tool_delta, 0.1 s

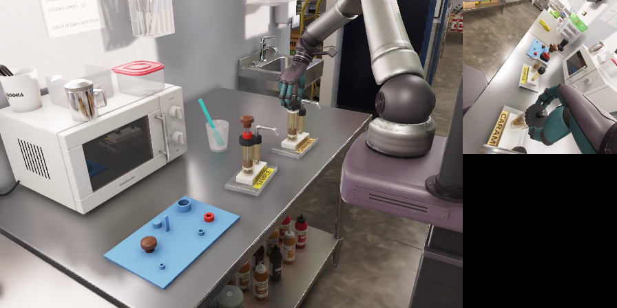R 199 474 1295, 0 100 0, -72 0 -69, 43, tips 15 16 124, 23 75 125, 6 74 125, -10 42 56, -22 42 51. Base. Camera 660, -1 46 89, 100 3 0

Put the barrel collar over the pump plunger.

R500501516500500500485t501518497i499491498m500492498r500500500l500500500 B500500500
